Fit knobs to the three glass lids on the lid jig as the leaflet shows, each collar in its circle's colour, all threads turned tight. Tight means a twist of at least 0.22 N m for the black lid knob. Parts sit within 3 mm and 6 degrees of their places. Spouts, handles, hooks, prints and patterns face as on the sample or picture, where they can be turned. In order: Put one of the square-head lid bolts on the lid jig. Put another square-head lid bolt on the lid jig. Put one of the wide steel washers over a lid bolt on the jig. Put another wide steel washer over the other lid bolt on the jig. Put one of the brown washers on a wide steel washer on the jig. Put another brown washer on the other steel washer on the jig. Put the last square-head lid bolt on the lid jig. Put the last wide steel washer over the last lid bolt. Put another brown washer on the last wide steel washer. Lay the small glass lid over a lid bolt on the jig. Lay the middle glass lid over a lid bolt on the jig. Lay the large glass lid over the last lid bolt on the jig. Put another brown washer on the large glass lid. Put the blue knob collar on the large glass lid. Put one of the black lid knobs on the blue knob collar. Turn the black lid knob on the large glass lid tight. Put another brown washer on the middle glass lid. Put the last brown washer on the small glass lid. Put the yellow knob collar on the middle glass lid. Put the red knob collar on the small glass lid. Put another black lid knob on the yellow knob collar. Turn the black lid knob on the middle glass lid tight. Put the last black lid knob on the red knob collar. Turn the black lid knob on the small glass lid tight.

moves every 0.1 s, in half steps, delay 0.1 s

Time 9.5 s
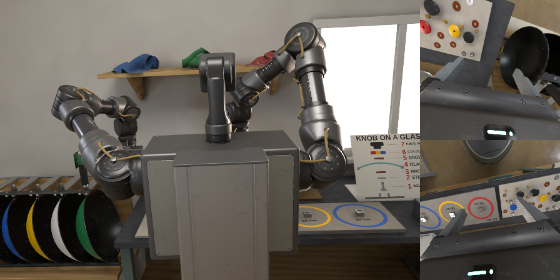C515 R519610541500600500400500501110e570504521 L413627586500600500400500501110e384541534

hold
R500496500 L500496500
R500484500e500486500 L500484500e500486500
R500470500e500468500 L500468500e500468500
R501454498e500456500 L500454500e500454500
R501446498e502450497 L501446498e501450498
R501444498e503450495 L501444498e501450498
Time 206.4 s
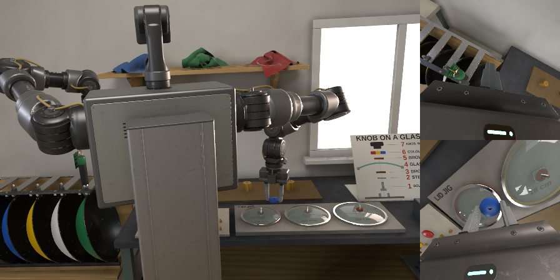C515 R559655577500600500592500462042e603555553 L380585608482571568597500524000e341517534

R612500488
R614500489
R614500489
R614500489
R616498490
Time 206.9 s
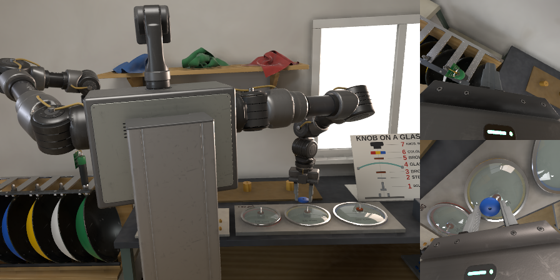C515 R587655574500600500592500462042e614552533 L380585608482571568597500524000e341517534

R616498490
R614500489
R611504489
R613506490
R611508489
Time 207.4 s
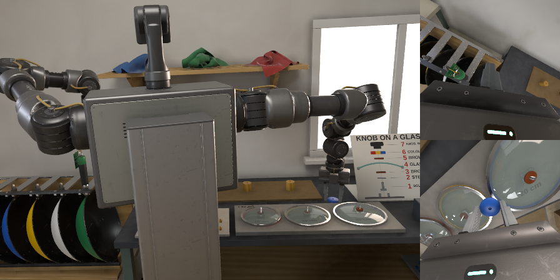C515 R616655571499600500592501462042e618550522 L380585608482571568597500524000e341517534

R599510489
R584510492
R561510495
R544508496
R522504499
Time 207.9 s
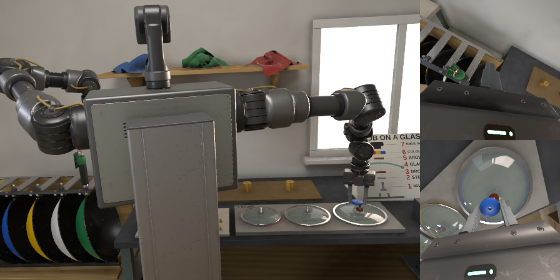C515 R637658569499600500592500462042e618551523 L380585608482571568597500524000e341517534

hold
hold
hold
R500502500
R502506501
R502510501
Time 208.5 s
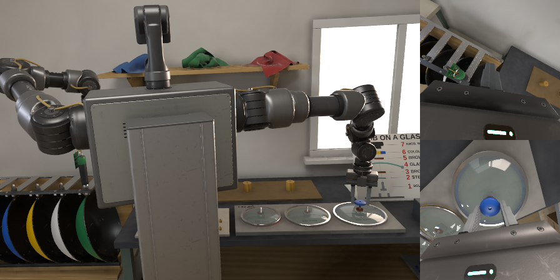C515 R639658569500600500592500462042e617551524 L380585608482571568597500525000e341517534

R500512500
R500512500
R500510500
R500510500
R498510499
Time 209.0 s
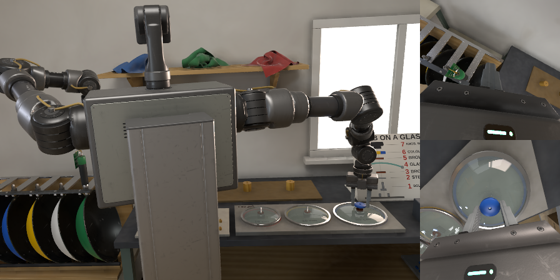C515 R639661569500600500592500462042e617552526 L380585608482571568597500525000e341517534

R498512499
R500512500
R501508498
R500504500
hold
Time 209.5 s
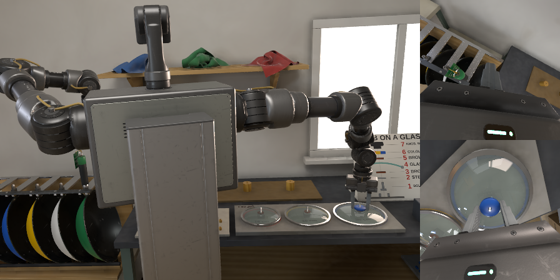C515 R639664569500600500592500462042e616553527 L380585608482571568597500525000e341517534

hold
hold
R500500500500500500511
hold
hold
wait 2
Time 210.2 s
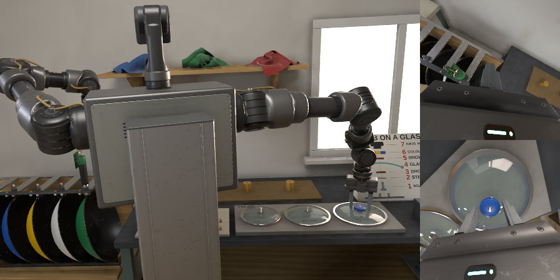C515 R639664569500600500592500462053e616554527 L380585608482571568597500525000e341517534

hold
R500496500
R500490500
R500484500
R501478498
R492474498
R475472499
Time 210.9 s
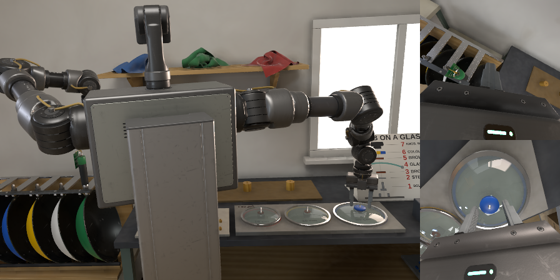C515 R639661569500600500592500461053e617553526 L380585608482571568597500525000e341517534

R456476499
R437480497
R416486496
R395492496499498502500
R384498496
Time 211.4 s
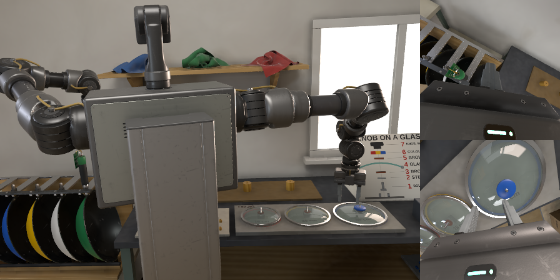C515 R622656569500600500592500462053e618549519 L380585608482571568597500525000e341517534

R380500494500498500500
R379500496500498500500
R375500495
R378500495499498502500
R379500496499498502500
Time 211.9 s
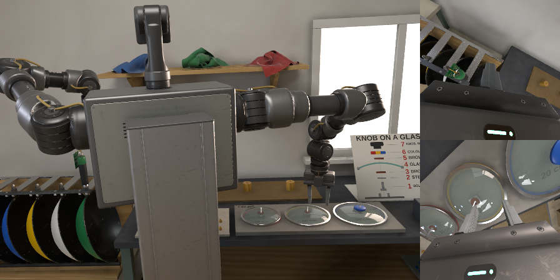C515 R595656568500600500593500463053e618550523 L380585608482571568597500525000e341517534

R379500496
R378500495500498500500e469520575
R378500495500496500500e461518584
R377498496
R378500495
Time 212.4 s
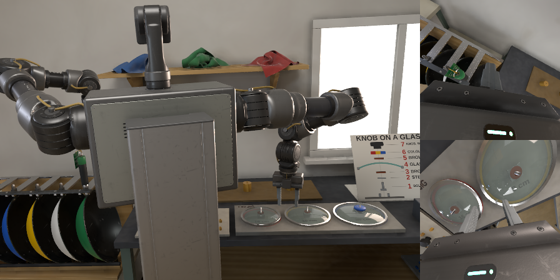C515 R565656566500600500594500465053e611555538 L380585608482571568597500525000e341517534

R379500496499498502500
R379500496
R378500495
R378500495500498500500e386524602
R378500495e373512599
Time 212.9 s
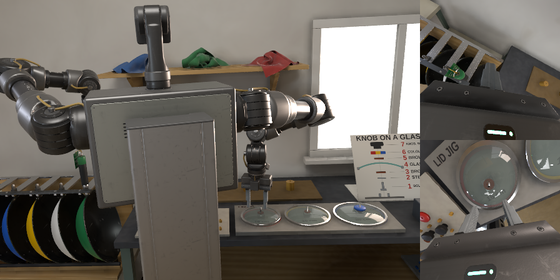C515 R534656565500600500594500467053e593562563 L380585608482571568597500525000e341517534

R378500495500498500500e361502592
R379500496e354490581
R382504495500498500500e352486568
R382510495
R389514495
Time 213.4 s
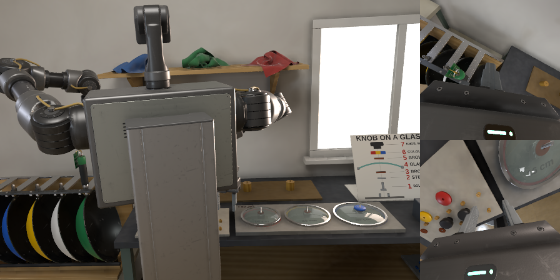C515 R504656564500600500595500468053e558562585 L380585608482571568597500525000e341517534

R405516495499498502500
R428516496
R448514497
R466510498
hold
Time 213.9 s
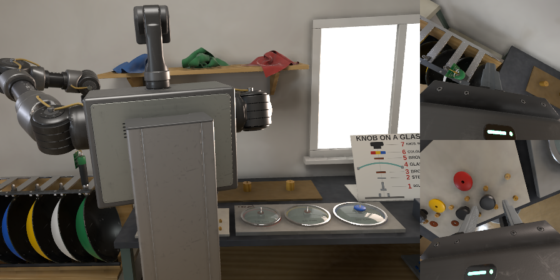C515 R484660564500600500595500469053e535566590 L380585608482571568597500525000e341517534

hold
hold
hold
hold
R500514500500500500497
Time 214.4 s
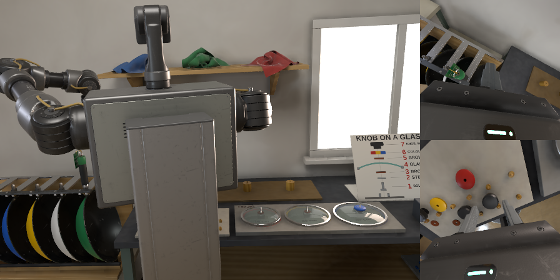C515 R483660564499600500595501469053e533567590 L380585608482571568597500525000e341517534

R502528501
R503534499
R502530501
R503524499
R500516500
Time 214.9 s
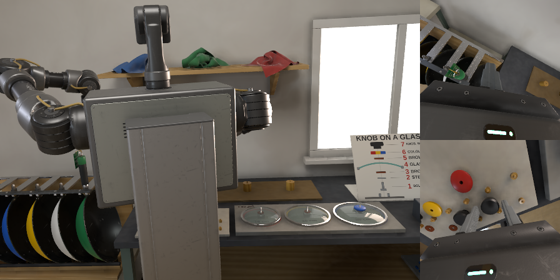C515 R484667564500600500595500469050e533572589 L380585608482571568597500525000e341517534

hold
R498502499
R500500500
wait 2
R500500500500500500460
R500500500501500498460
R500500500500500500460
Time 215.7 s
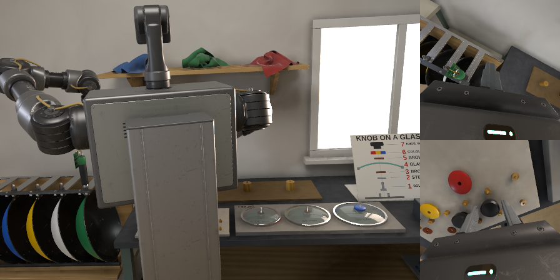C515 R484668564499600500595500469050e533573588 L380585608482571568597500525000e341517534

R500500500500500500500
R500500500500500500490
R501500498500500500490
R500500500500500500490
hold
hold
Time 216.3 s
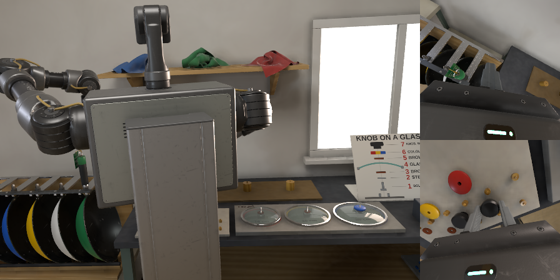C515 R484668564500600500595500469038e533573588 L380585608482571568597500525000e341517534

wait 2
R500488500
R500476500e496476507
R500460500
R503450499
R514442499498496499500
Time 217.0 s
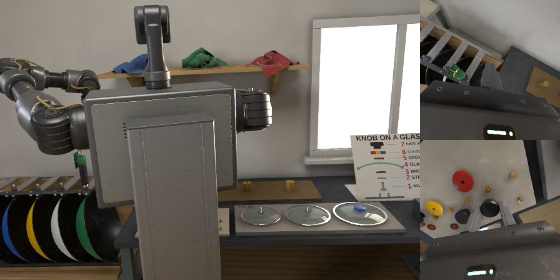C515 R484662564500600500595500469038e533567590 L380585608482571568597500525000e341517534

R532442501498492499500e521438508
R553452501500488500500e539434505
R573464502500484500500e567446498
R596482503500478500500
R609494504500476500500
